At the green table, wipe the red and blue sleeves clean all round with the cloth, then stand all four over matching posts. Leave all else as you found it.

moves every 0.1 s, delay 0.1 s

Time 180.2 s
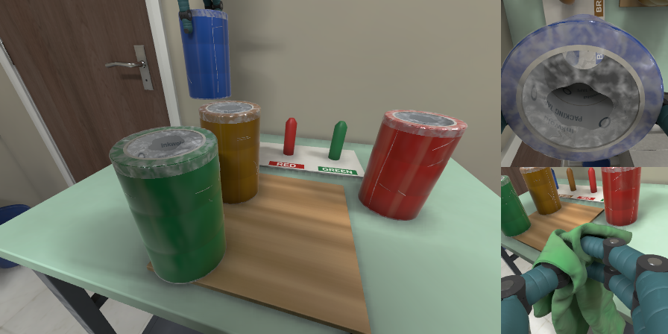C530 R581520233461526588592513537000t500490644i512504645m488505645e581499110 L473492386500600499468499405097t500556645i512440646m488442646e428444328 E546530

L486508515501494500500
L494503507501497500500
hold
hold
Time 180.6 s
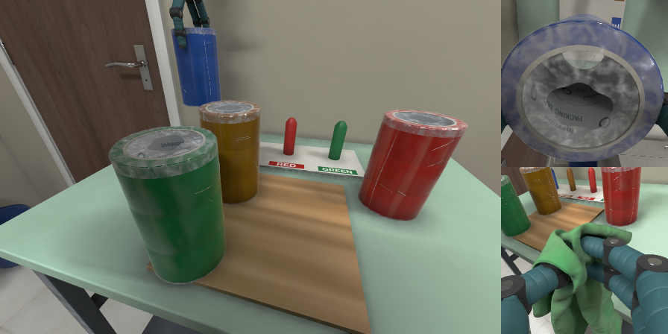C530 R581520233461526588592513537000t500490644i512504645m488505645e581499110 L467497393500600500478500402097t500556645i512440646m488442646e429447329 E546530

hold
hold
hold
R500500499 L500497499
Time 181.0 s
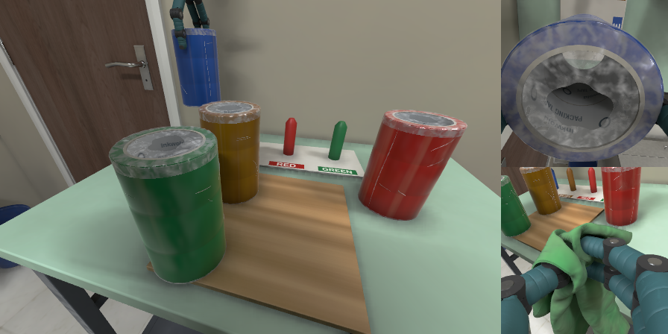C530 R581520233461526588592513537000t500490644i512504645m488505645e581499110 L467497394500600500478500402097t500556645i512440646m488442646e429447329 E546530

hold
L500497499
R500500499
hold
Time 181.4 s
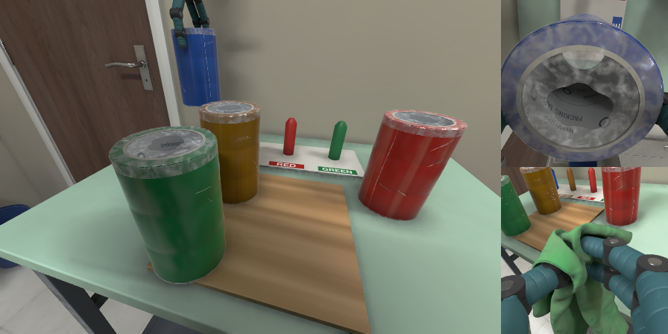C530 R581520233461526588592513537000t500490644i512504645m488505645e581499110 L467497393500600500478500402097t500556645i512440646m488442646e429447329 E546530

hold
hold
hold
hold
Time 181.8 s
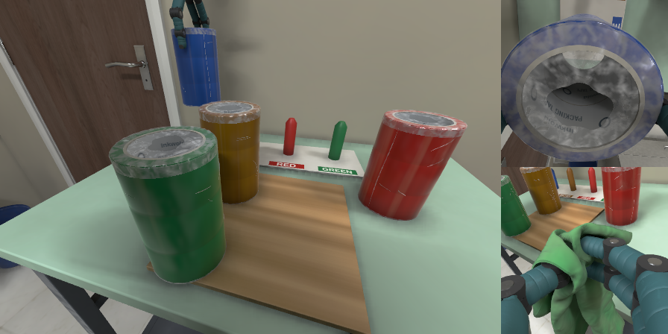C530 R581520233461526588592513537000t500490644i512504645m488505645e581499110 L467497393500600500478500402097t500556645i512440646m488442646e429447329 E546530

hold
hold
hold
hold
hold
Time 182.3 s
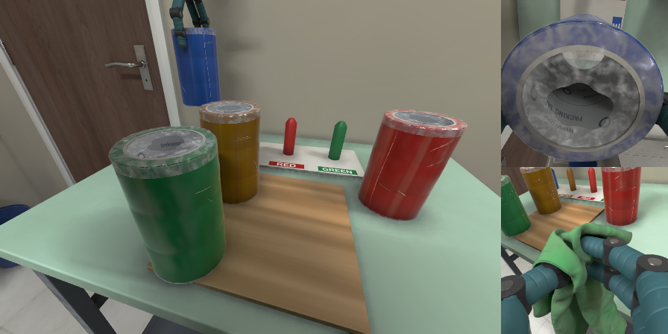C530 R581520233461526588592513537000t500490644i512504645m488505645e581499110 L467497393500600500478500402097t500556645i512440646m488442646e429447329 E546530

hold
hold
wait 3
R499501505496499499500 L501502498
R498501512492499497500 L501507497
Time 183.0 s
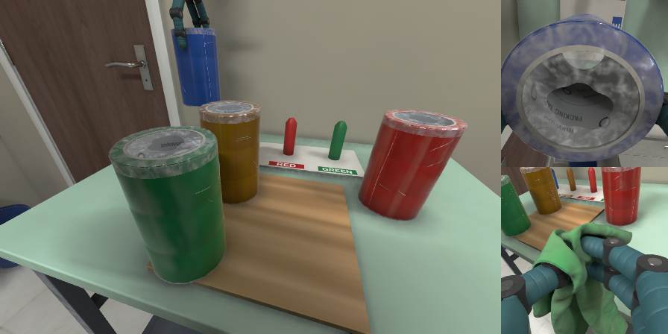C530 R581520233461526588592513537000t500490644i512504645m488505645e581499110 L467497393500600500478500402097t500556645i512440646m488442646e429447329 E546530

R498501520488499494500e528473522 L500512497
R498501527484499491500e533473533 L501515497
R497500531481499490500e533481543 L501519498
R497501532479499490500e530495552 L500523499
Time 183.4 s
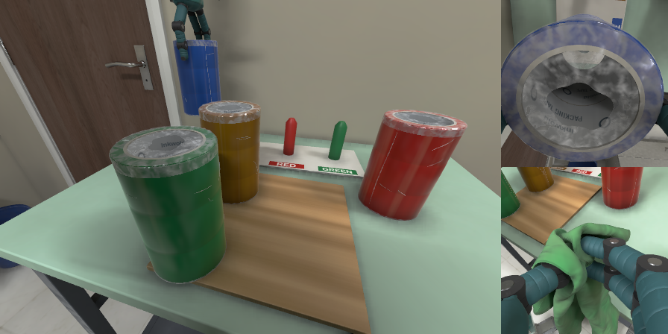C530 R579521243463548579592511537000t500490644i512504645m488505645e592489120 L467504392500600500478500402097t500556645i512440646m488442646e427449329 E546530

R497501535479499489500e526511563 L500527499
R498502540477499488500e523517580 L500535499
R497501544474499487500e519504593 L500537500
R496502545473499486500 L500534500
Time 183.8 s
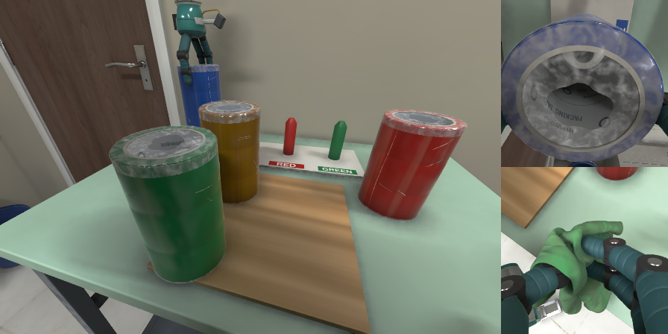C530 R578523259471577557593508536000t500490644i512504645m488505646e604492148 L467519392500600500478500402097t500556645i512440646m488442646e426453329 E546530

R495502545474498485500m500478488 L500528500500499500500t500474499i500521501m500521500
R495503545474498486500 L500517499t500492501i500506501m500506501
R494504542475498487500 L500506500t500501500i500499500m500499500
R492508532479498488500 L499502500t500502500i500497500m500498500
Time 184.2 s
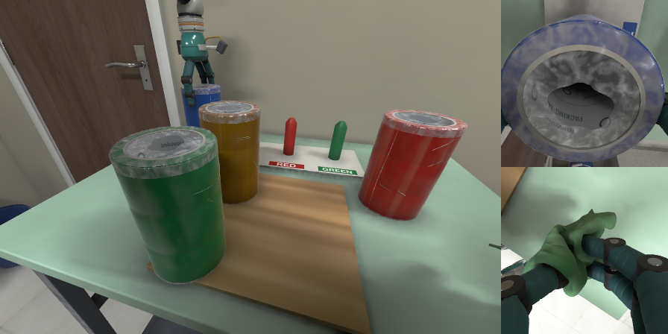C530 R576525279489597521593503536000t500490644i512504645m488506646e604485190 L467529392500600500479500402099t500557645i512440646m488442646e426457330 E546530

R491515521485499491500 Lt500502500i500496500m500496500
R490523507491500495500 Lt500503500i500495500m500495500
R488529495496500498500 Lt500512500i500490500m500489500
R487532489 Li500494500m500493500
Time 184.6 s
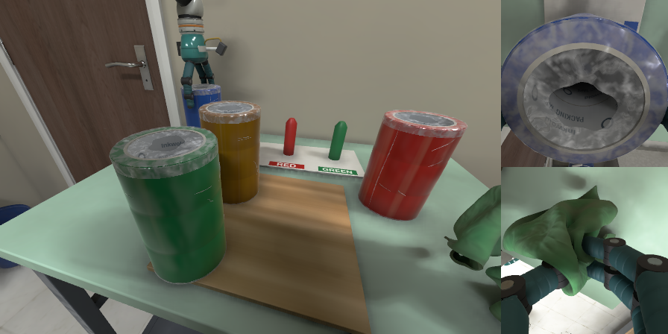C530 R572534285500600500593500537000t500490644i512504645m488506646e594481213 L467530392500600500479500402108t500561645i512435646m488437646e426458330 E546530

R487532487t500525485i500483490m500479488 Lt500508500i500498500
R487533487t500510494i500497497m500494496 Lt500502500
R487531488t500484501i500522502m500519501
R489526490t500468502i500537502m500528501
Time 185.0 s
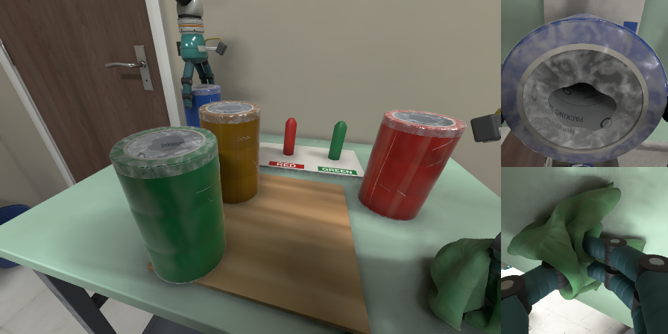C530 R566548279500600500593500537000t500490643i512506645m488507646e594489210 L467530392500600500479500402123t500571645i512431646m488431646e426458330 E546530

R492519493t500463502i500537502m500537500
R496511496t500476501i500524500m500526500
R498505498t500491499i500510499m500514499
Rt500499500m500504500
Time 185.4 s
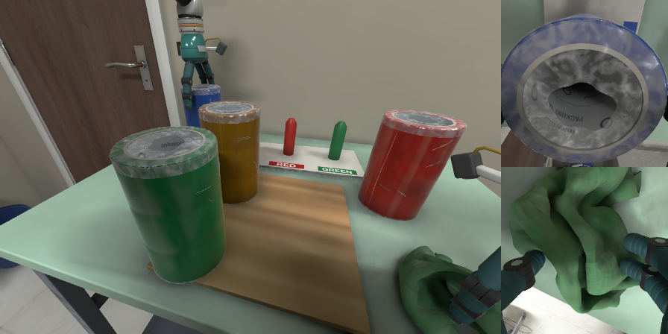C530 R563555277500600500593500537069t500456646i512542647m488541647e594494208 L467530392500600500479500402123t500571645i512431646m488431646e426458330 E546530

hold
hold
Ri500499500
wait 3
R500494500 L500494500
R500488500 L500487500t500503500i500496500m500497500
R500478500 L500477499t500504500i500495500m500495500
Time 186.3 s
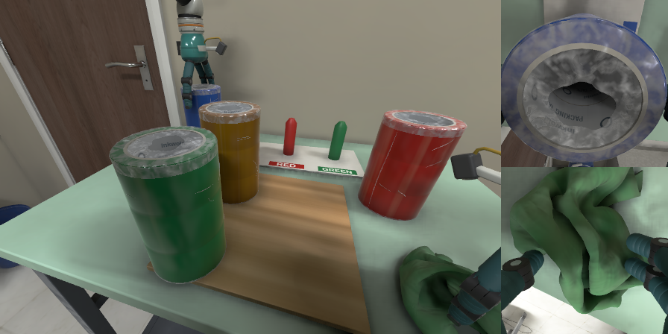C530 R563555277500600500593500537070t500456646i512543646m488543647e594494208 L467529392500600500479500402123t500571645i512431646m488431646e426457330 E546530

R501471499 L501471497500501500500e498486497
R503468497 L505471489500502500500
R507469492e507487494 L510477478500504500500t500501501
R514471481 L515486465500506500500t500500501
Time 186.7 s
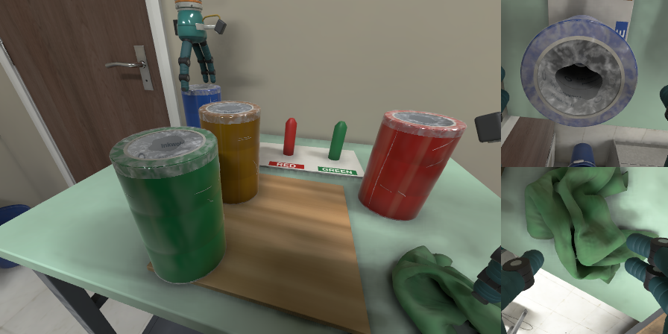C530 R564543276500600500593500537070t500456646i512543646m488543647e596488208 L468518390500600500477500403126t500575645i512426646m488426646e424452329 E546530

R522473471 L520492455500508500500
R528475464 L522496449499509500500
R531475459 L524497446499510500500
R532475457 L524498446499510500500
